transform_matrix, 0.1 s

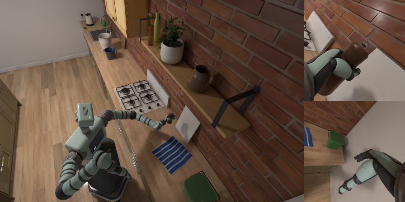R 455 -239 580, 0 0 -100, 100 0 0, 81, tips 13 -10 103, 18 89 104, 3 90 105. L 611 551 247, 94 34 0, 34 -94 1, 7, tips 13 -33 101, 18 -57 104, 4 -48 101. Camera 697 -514 1590, -21 65 -73, 94 34 3
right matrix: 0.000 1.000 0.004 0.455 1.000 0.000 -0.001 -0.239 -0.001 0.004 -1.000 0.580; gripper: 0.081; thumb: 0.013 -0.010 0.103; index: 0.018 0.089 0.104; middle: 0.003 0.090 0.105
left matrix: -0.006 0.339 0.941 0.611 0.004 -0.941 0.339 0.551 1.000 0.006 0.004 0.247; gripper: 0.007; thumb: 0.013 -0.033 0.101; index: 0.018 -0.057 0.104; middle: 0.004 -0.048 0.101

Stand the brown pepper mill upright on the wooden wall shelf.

right matrix: 0.000 1.000 0.005 0.455 1.000 0.000 -0.001 -0.239 -0.001 0.005 -1.000 0.600
left matrix: -0.005 0.339 0.941 0.612 0.004 -0.941 0.339 0.551 1.000 0.005 0.003 0.266; gripper: 0.000; thumb: 0.015 -0.046 0.097; index: 0.018 -0.051 0.103; middle: 0.004 -0.047 0.101
